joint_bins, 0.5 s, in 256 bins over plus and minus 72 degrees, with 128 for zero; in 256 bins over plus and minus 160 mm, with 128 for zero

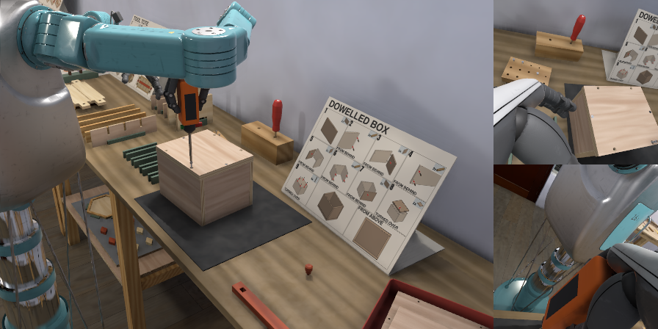R joints 62 92 -60 113 131 -100 -93, 235 -382 314, -12 0 -99, -50 86 6, 34, tips 0 22 122, 21 69 124, 5 73 127. L joints 70 9 -75 90 81 -59 79, 371 -162 287, -62 -58 -52, -78 37 51, 96, tips 16 13 123, 21 -104 125, 4 -106 126. Torso joints 459. Base. Camera -672 -934 739, 80 35 -48, 41 -91 1

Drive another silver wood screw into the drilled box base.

127 128 127 128 127 129 127 51 128 128 128 128 128 128 128 128 128 128 128 128 128 128 128 128 255 128 128 128 128 128 128 128 128 128 128 128 128 128
